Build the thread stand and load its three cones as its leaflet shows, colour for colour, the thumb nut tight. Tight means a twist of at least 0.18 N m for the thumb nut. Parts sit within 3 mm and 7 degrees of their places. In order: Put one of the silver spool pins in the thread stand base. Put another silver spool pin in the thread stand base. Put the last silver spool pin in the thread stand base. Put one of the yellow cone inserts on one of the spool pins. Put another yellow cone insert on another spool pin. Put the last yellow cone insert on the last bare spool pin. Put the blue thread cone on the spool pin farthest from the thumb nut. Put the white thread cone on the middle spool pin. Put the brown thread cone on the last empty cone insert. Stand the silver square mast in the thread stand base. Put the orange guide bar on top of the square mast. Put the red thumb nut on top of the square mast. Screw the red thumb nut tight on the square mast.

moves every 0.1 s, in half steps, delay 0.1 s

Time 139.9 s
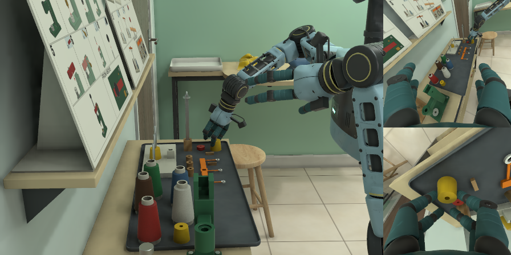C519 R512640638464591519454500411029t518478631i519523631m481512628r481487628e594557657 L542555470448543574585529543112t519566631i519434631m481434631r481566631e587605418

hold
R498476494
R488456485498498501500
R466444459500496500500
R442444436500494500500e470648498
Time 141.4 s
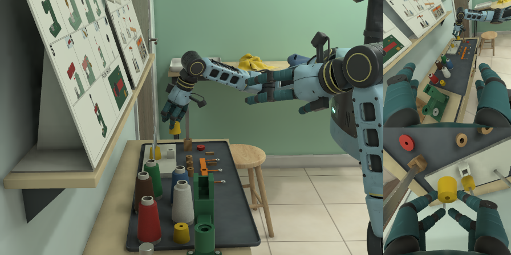C519 R474616621463592513466499406029t518478631i519523631m481509627r481489627e564592640 L542555470448543574585529543112t519566631i519434631m481434631r481566631e587605419

R415472546501492504500
R432486540
R455494527
hold
hold
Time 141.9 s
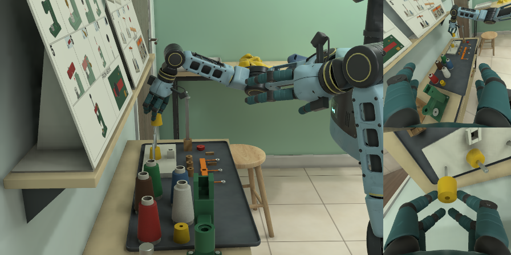C519 R459612628462592511470499405029t518478631i519523631m481509627r481489627e553587632 L542555470448543574585529543112t519566631i519434631m481434631r481566631e587605419

hold
hold
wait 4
R503504501
R501512502502500499500
R501518502
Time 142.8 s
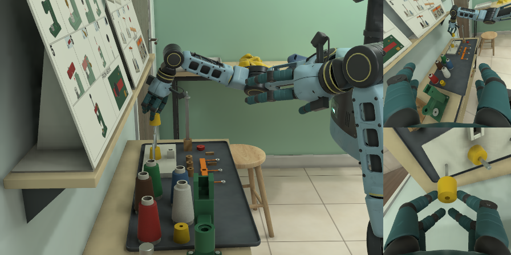C519 R459612629461591512470499405029t518478631i519523631m481509627r481489627e552587631 L542555470448542574585529543112t519566631i519434631m481434631r481566631e587605419

R501522502
R503532501
R504546501
R504564501
R502576499
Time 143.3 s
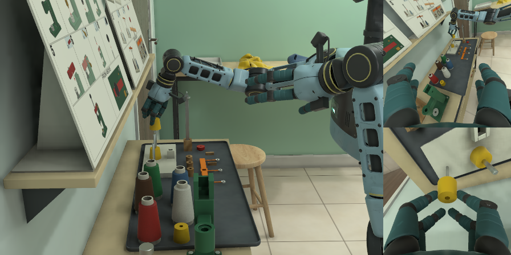C519 R459617629461591512470500405029t518478631i519523631m481509627r481489627e553588631 L542555470448542574585529543112t519566631i519434631m481434631r481566631e587605419

R502580499
R502576499
R502560499
R502544499
R502526499
